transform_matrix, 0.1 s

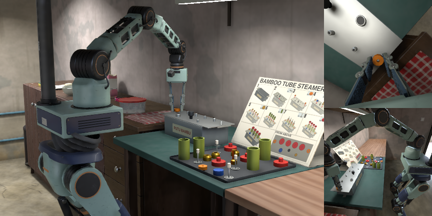R 600 305 896, -1 0 -100, -78 63 0, 30. Base. Camera -651 -1540 1283, 53 83 -17, 84 -54 -1
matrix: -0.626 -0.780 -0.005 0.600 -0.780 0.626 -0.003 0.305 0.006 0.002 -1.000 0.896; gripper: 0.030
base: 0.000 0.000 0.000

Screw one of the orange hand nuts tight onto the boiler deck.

matrix: -0.683 -0.731 -0.004 0.601 -0.731 0.683 -0.001 0.306 0.004 0.002 -1.000 0.897; gripper: 0.024
